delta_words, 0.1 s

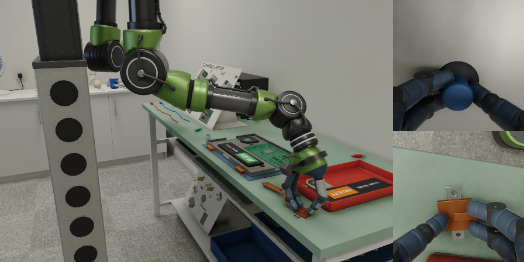R 255 403 684, 0 100 0, -60 0 80, 19, tips 0 -19 146, 12 17 147, -12 17 147. L -218 210 1441, 0 100 0, -46 0 89, 11, tips 0 16 144, 12 -13 145, -12 -12 145. Base. Camera 423, 0 30 96, 100 1 0

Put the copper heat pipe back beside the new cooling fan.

R right 0 tipaway 0 close 15t500510497i500495498m500494498 L right 1 up 1 close 11t500485494i500515493m500513494 B500500500
